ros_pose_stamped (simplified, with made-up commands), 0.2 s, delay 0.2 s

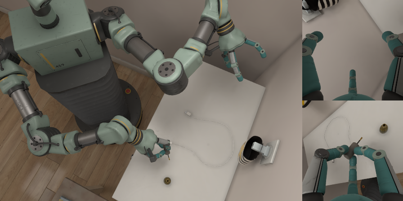R 550 253 176, 37 56 -74, -10 -77 -63, 16, tips 0 -18 146, 10 6 144, -15 10 146. L 374 621 329, 71 33 -63, -56 -27 -78, 134, tips 0 75 147, 65 -38 146, -65 -37 147. Camera 647 180 1111, -31 9 -95, 32 95 -1
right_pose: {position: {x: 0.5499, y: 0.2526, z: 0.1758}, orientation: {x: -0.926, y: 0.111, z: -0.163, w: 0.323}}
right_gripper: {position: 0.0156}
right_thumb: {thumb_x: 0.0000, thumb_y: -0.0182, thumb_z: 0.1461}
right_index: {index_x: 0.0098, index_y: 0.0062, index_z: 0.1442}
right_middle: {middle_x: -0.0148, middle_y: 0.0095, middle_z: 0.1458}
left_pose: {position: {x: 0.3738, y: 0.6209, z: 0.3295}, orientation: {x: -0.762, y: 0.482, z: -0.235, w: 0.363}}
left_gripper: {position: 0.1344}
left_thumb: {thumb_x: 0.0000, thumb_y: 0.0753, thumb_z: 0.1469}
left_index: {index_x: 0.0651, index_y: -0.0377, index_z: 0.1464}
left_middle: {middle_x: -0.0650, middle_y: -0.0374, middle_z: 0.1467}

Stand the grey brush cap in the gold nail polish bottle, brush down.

right_pose: {position: {x: 0.5830, y: 0.2437, z: 0.1790}, orientation: {x: -0.890, y: 0.274, z: -0.086, w: 0.354}}
right_gripper: {position: 0.0010}
right_thumb: {thumb_x: 0.0000, thumb_y: -0.0152, thumb_z: 0.1446}
right_index: {index_x: 0.0092, index_y: 0.0060, index_z: 0.1440}
right_middle: {middle_x: -0.0114, middle_y: 0.0049, middle_z: 0.1437}
left_pose: {position: {x: 0.3737, y: 0.6210, z: 0.3295}, orientation: {x: -0.762, y: 0.482, z: -0.235, w: 0.363}}
left_gripper: {position: 0.1337}
left_thumb: {thumb_x: 0.0000, thumb_y: 0.0752, thumb_z: 0.1470}
left_index: {index_x: 0.0652, index_y: -0.0377, index_z: 0.1463}
left_middle: {middle_x: -0.0644, middle_y: -0.0373, middle_z: 0.1465}
